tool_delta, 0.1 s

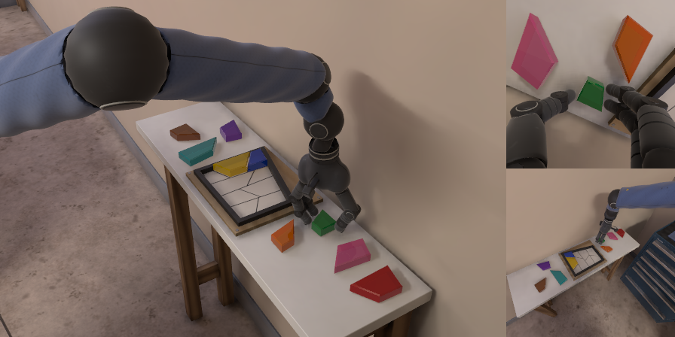R 134 790 920, 6 99 9, -83 0 55, 50, tips 0 -37 177, 15 36 178, -15 36 178. Base. Camera 820, -2 58 82, 100 3 0

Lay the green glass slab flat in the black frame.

R499500490506497508508t500496500i500504500m500504500 B500500500
